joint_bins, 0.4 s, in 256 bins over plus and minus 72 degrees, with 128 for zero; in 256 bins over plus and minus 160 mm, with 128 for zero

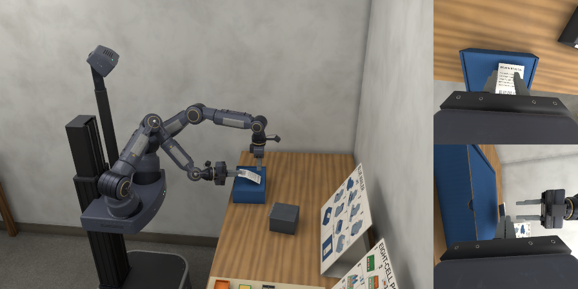R joints -75 81 -50 107 21 -49 -61, 561 121 124, 92 36 -14, 13 5 99, 0. L joints -13 61 -10 37 -11 85 12, 657 143 156, 0 0 -100, 5 -100 0, 35. Torso joints 476. Base. Camera 817 -1514 1127, -19 87 -45, 98 19 -6

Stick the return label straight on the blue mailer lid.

127 129 129 127 130 129 127 0 128 128 128 128 128 128 128 81 128 128 128 128
